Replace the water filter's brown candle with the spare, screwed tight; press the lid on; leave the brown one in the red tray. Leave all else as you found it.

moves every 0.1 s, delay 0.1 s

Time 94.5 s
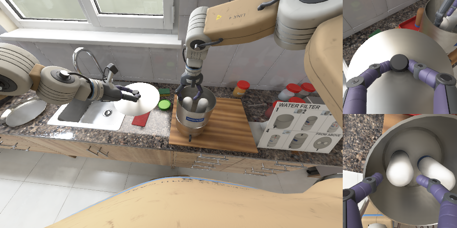C555 R521604347500600500596500526053t500465646i500534646e557513308 L462585335547567557577500436020t500518645i500482645e380546276 E493554

R501508498500443500500t500505499i500493500
R501508498500448500500t500505500i500496501
R502505498500469500500t500505500i500495500
R502501498500493501500t500505500i500501500
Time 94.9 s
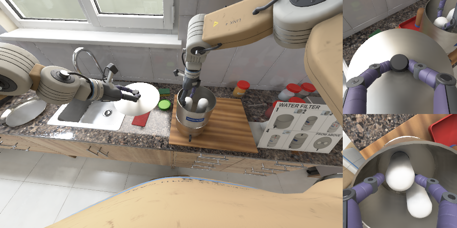C555 R521608347500600500551500586046t500469646i500531647e555512307 L462585335547567557577500436020t500518645i500482645e380546276 E493554

R502500498500519501500t500511497i500482495
R502501498500539500500t500523492i500465486
R502501499500549500500t500531486i500452476
R502501498500552500500t500530487i500455478
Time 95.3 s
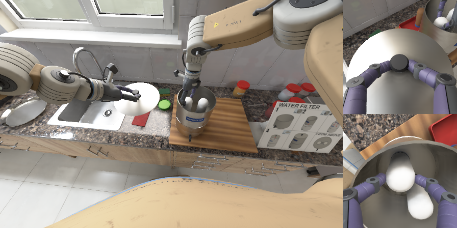C555 R521608347500600500576500566041t500471646i500529646e556514308 L462585335547567557577500436020t500518645i500482645e380546276 E493554

R502502498500553500500t500530487i500455478
R502503498500552500500t500529488i500456479
R502504498500552500500i500457480
R502505498500551500500
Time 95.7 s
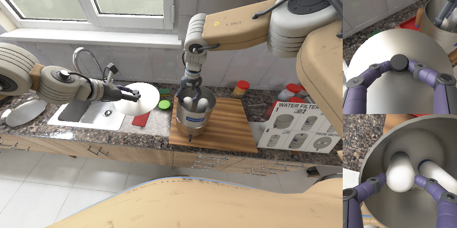C555 R521608347500600500600500495041t500472645i500529646e558519310 L462585335547567557577500436020t500518645i500482645e380546277 E493554

R502505498500551500500
R502505498500551500500
R502505498500551500500e497507501
R502505497500551500500e497506501
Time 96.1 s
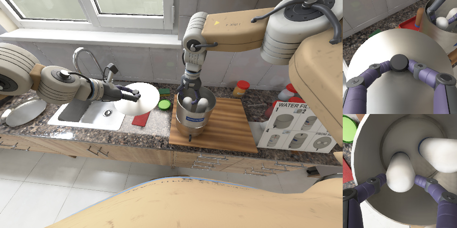C555 R521608348500600501570500429041t500472645i500529645e558522311 L462585335547567557577500436020t500518645i500482645e380546277 E493554

R502505497500542500500e497503500
R502505497499531501500
R501505497499518500500
R501505497500507500500
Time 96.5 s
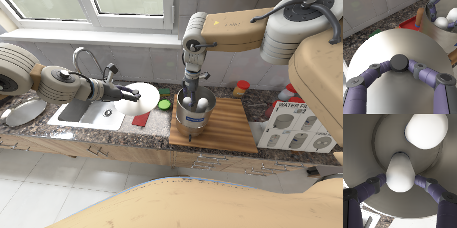C555 R521608347500600500523500403041t500472645i500529646e558522311 L462585335547567557577500436020t500518645i500482645e380546277 E493554

hold
hold
R501505497500513500500e497503500
R501505497500526500500e497503500
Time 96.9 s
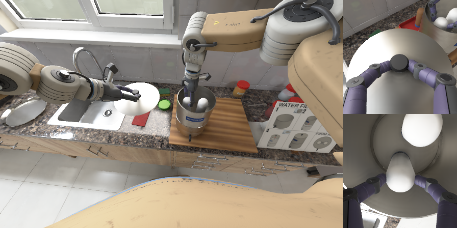C555 R521608347500600500519500402041t500472645i500529645e558522311 L462585335547567557577500436020t500518645i500482645e380546277 E493554

R501505497500531500500e498506501
R501505498500529500500e498506501
R501505498500519501500e497504501 Lt500471484i500540477
Re498502500
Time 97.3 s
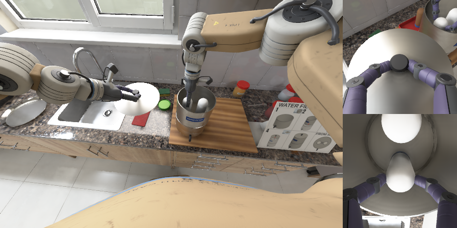C555 R521609347501600500479500402041t500472645i500529645e558522311 L462585335547567557577500436020t500518645i500482645e380546277 E493554

hold
hold
R501505498500512500500
R501505497500521500500
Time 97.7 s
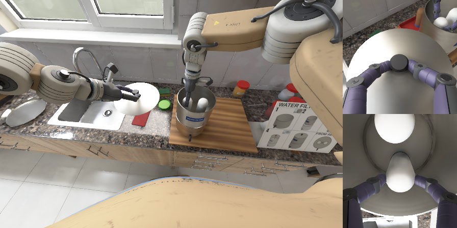C555 R521608348500600500475500403041t500472645i500529645e558521311 L462585335547567557577500436020t500517645i500481645e380546277 E493554

R501505497500517500500
hold
hold
R501502498t500523492i500465487
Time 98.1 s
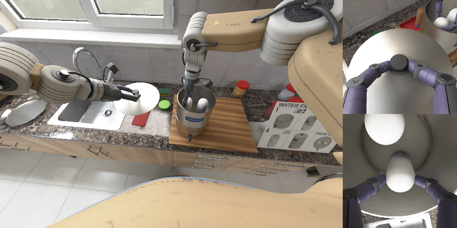C555 R521608347500600501460501408041t500472645i500529645e558522311 L462585335547567557577500436020t500517645i500481645e380546277 E493554

R501500498499502500500t500508498i500487497
R501499498t500499500i500501500e496498499
R501496498500502500500t500497500i500503500e497494498
R501489497t500496500i500504500
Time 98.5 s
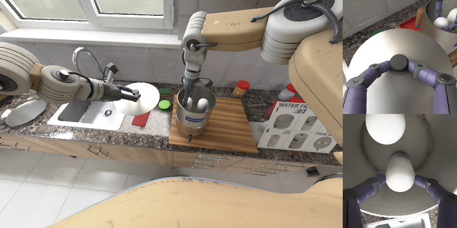C555 R521608347500600500460500408045t500469645i500531646e558520310 L462585335547567557577500436020t500517645i500481645e380546276 E493554

R502480497t500499500i500501500
R505472497t500493500i500507500
R510468496t500487501i500512501e505478494
R526473491500499500500i500512501e523476495
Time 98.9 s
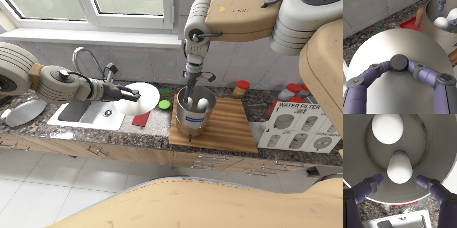C555 R523598346500600500459500409059t500462646i500537646e560513308 L462585335548567557577500436020t500517645i500481645e380546276 E493554

R542480487500498500500e541481495 L502498499
R552485485500497500500t500497500e549486494 L508498500
R552487484499497500500 L515498501
R552486484499497500500i500501500e543486486 L521498502
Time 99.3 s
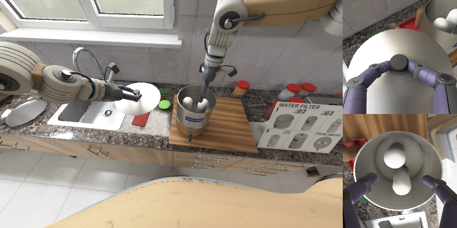C555 R542591341500600501463501407074t500454646i500545647e581506305 L465585336547567557577500436020t500517645i500481645e382546278 E493554

R551486485499498499500e538485482 L525499502
R551485484499498499500e538488480 L527498502
R550486484499497500500e537493479 L528498501
R551486485499497500500 L528498502
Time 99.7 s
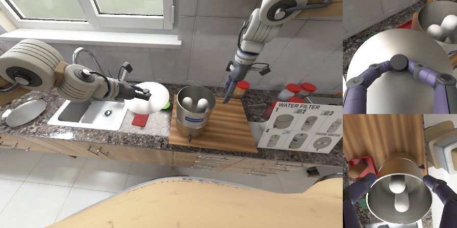C555 R563585335499600500466500406074t500454646i500545647e599500295 L476585337547567557577500436020t500517645i500481645e391546286 E493554

R549486486500497499500 L526498502
R541488487500498499500 L522498502
R529491490499499499500 L515498501
R515494493499499499500 L507498500
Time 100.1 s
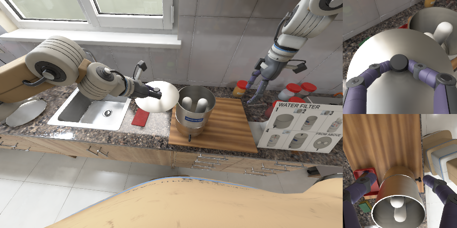C555 R580581330499600500469500405074t500454646i500545647e611500286 L485585339547567557577500436020t500517645i500481645e399545290 E493554

hold
hold
hold
hold
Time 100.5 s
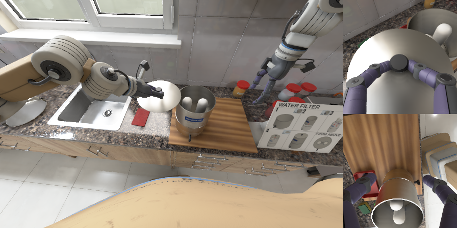C555 R581580330500600500470500405074t500454646i500545647e612500286 L486585339547567557577500436020t500517645i500481645e400545290 E493554

hold
R500499499 L500498498
R500499500 L500498497
hold
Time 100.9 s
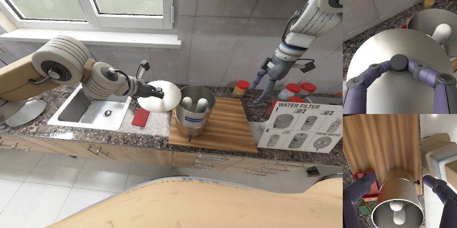C555 R582580330500600500470500405074t500454646i500545647e611500286 L486585338547567557577500436020t500517645i500481645e400545291 E493554

hold
hold
L512499500
L527500502
L542501505
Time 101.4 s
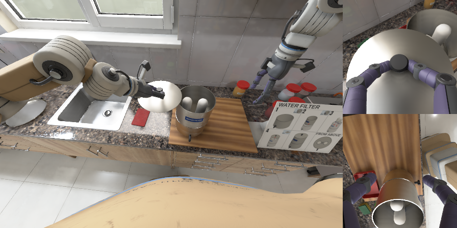C555 R582580330500600500470500405074t500454646i500545647e612500286 L490585339548567557577500436020t500517645i500481645e406545293 E493554

L552502506
L557502506
L556502506
L554502505
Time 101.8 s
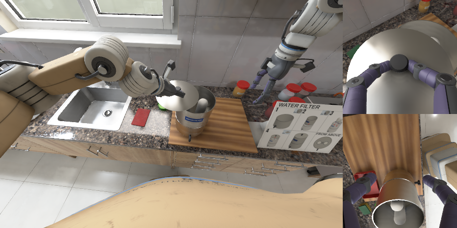C555 R582580330500600500470500405074t500454646i500545647e611500286 L512587342547567557577500436020t500517645i500481645e428544297 E493554

L548504504501500499500
L530510502
L511515500e511502498
L500513499
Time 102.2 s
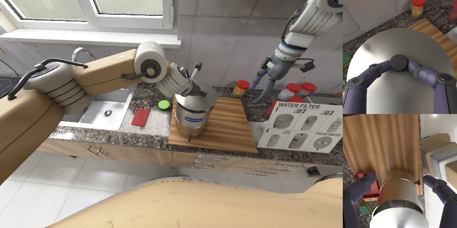C555 R581580330500600500470500405074t500454646i500545647e610500286 L529591344547567557577500436020t500517645i500481645e440544296 E493554

L498509499
L498507498
L499505498
L499505498
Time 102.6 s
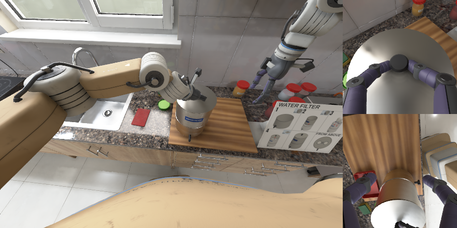C555 R582580330500600500470500405074t500454646i500545647e611500286 L529596344548567557577500436020t500517645i500481645e441545295 E493554

L499505498
L498507498
L498508498
hold
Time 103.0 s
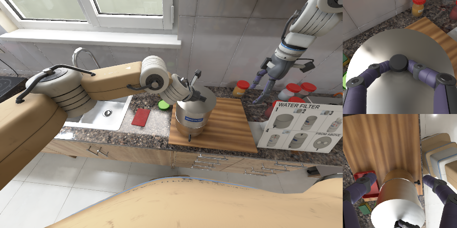C555 R582580330500600500470500405074t500454646i500545647e611500286 L529597345548566558577500436019t500517644i500481645e440546296 E493554

hold
L498503498t500485494i500523491
L498499497t500501500i500501500
L499498498t500502500i500498500
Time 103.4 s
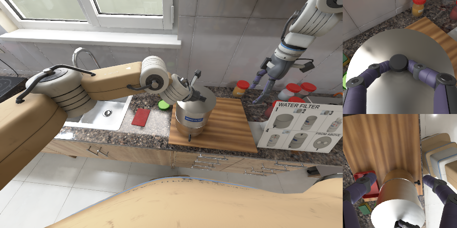C555 R582580330500600500470500405074t500454646i500545647e611500286 L529596345548566558577500436021t500518645i500480645e440546296 E493554

L499496498t500500499i500499500
L499489497t500501500i500499500
L498482497t500506500i500496500
L494476496t500521501i500481500
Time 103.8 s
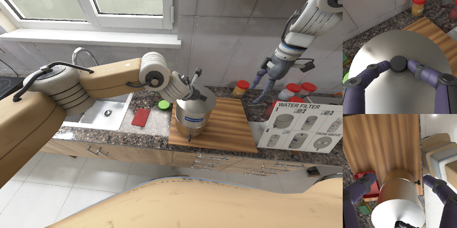C555 R582580330500600500470500405074t500454646i500545647e611500286 L529593344548567557577500436028t500521645i500476646e440543296 E493554

L488473494t500524501i500478500
L476477489t500517501i500484501
L463482483i500493500
L457486481t500501500
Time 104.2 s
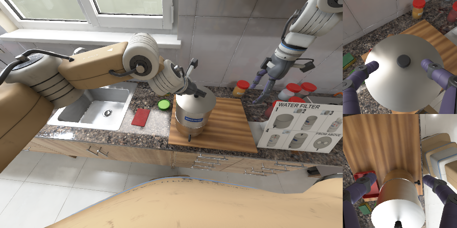C555 R581580330500600500470500405074t500454646i500545647e611500286 L520584340548566557577500436069t500543646i500457647e431539297 E493554

L457487481
L465489484
L474492487
L486496492
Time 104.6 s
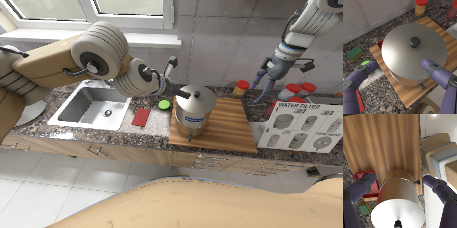C555 R582580330500600500470500405074t500454646i500545647e612500286 L505579334548566558577500436070t500543646i500457646e419536296 E493554

L494497497
hold
hold
hold
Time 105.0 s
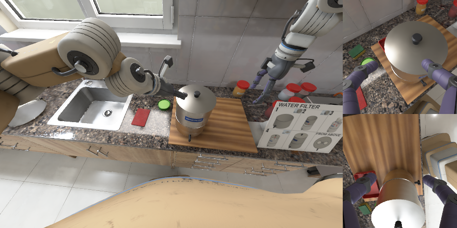C555 R582580330500600500470500405074t500454646i500545647e611500286 L504579334548567557577500436070t500543646i500457646e418536296 E493554

hold
L498499498
hold
hold
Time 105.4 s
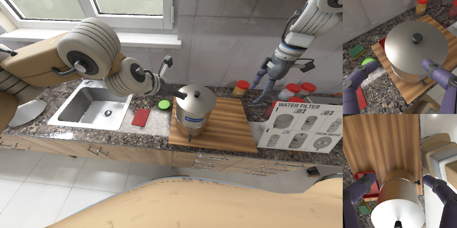C555 R582580330500600500470500405074t500454646i500545647e611500286 L504579334548567557577500436070t500543646i500457646e418536296 E493554

hold
hold
hold
hold
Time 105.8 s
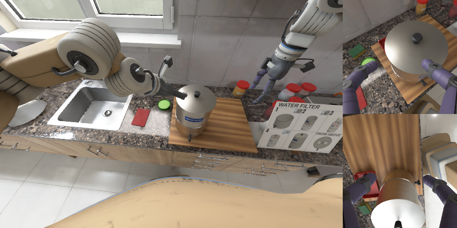C555 R582580330500600500470500405074t500454646i500545647e611500286 L504579334548567557577500436070t500543646i500457646e418536296 E493554

done
